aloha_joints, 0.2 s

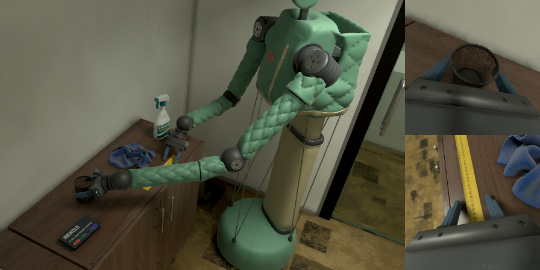R joints 3 21 -32 109 -154 59 -9, 642 -38 16, 47 46 -75, 70 -71 0, 56. L joints 39 5 -16 48 -123 31 -49, 1096 119 62, 76 -47 -45, -52 -85 1, 98. Torso joints 905. Camera 1126 1451 1276, -33 -75 -57, -94 34 10
[0.685, 0.091, -0.284, 0.839, -2.145, 0.545, -0.857, 0.89, 0.056, 0.375, -0.565, 1.911, -2.690, 1.023, -0.154, 0.51, 0.905]

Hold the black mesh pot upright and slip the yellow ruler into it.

[0.686, 0.091, -0.285, 0.836, -2.149, 0.544, -0.853, 0.89, 0.057, 0.374, -0.565, 1.909, -2.688, 1.023, -0.155, 0.51, 0.905]
